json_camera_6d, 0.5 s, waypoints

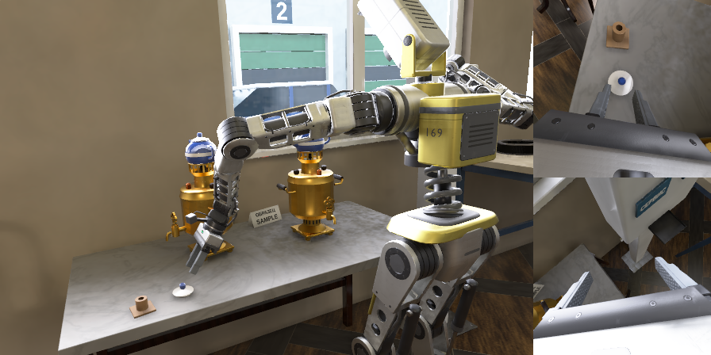R 700 -272 1482, 7 68 73, 100 -4 -6, 110. L -221 266 1080, -47 88 -3, -40 -19 90, 39. Base. Camera 565, -6 -97 -22
{"right": {"position": [0.700, -0.272, 1.482], "rotation": [0.015, -0.734, 0.679, 0.997, -0.039, -0.064], "gripper": 0.110}, "left": {"position": [-0.221, 0.266, 1.080], "rotation": [-0.784, -0.435, -0.443, -0.403, -0.185, 0.896], "gripper": 0.039}, "base": [0.000, 0.000, 0.000]}

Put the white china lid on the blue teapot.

{"right": {"position": [0.700, -0.272, 1.482], "rotation": [0.015, -0.734, 0.679, 0.997, -0.039, -0.064], "gripper": 0.110}, "left": {"position": [-0.248, 0.313, 1.077], "rotation": [-0.784, -0.435, -0.443, -0.404, -0.185, 0.896], "gripper": 0.039}, "base": [0.000, 0.000, 0.000]}
